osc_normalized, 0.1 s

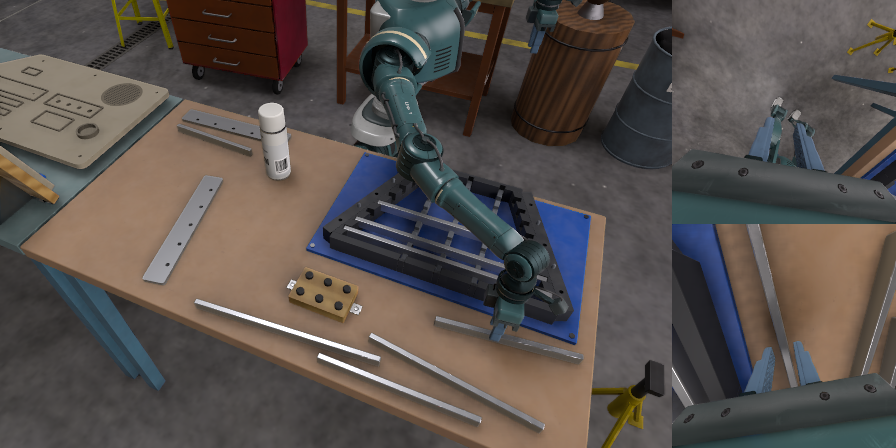R 493 -648 42, 2 -11 -99, 18 -98 12, 28. L 325 246 209, 0 0 -100, 38 -92 0, 28. Base. Camera 420 -1234 936, -31 58 -75, 89 46 0

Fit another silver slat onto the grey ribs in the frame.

[0.000, -0.001, -0.056, -0.013, -0.004, -0.001, 0.49, 0.000, 0.000, 0.000, 0.000, 0.000, 0.000, 0.49, 0.000, 0.000, 0.000]
